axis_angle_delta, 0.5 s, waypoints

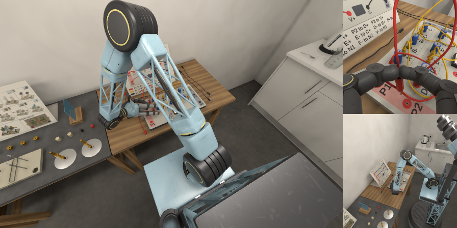R 590 99 109, 46 -80 -38, -85 -52 6, 0, tips 0 -13 159, 30 126 156, 0 7 161, -30 122 159. Base. Camera 5 174 789, 51 -24 -83, -43 -90 0

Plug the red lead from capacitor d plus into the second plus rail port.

position: -0.1 0.0 -0.7; rotation: -0.74 -0.65 0.13 1.3; thumb: 0.0 0.8 -0.5; index: 0.0 0.2 -0.2; middle: 0.0 -1.3 -0.8; ring: 0.0 0.5 -0.5
base: 0.0 0.0 0.0
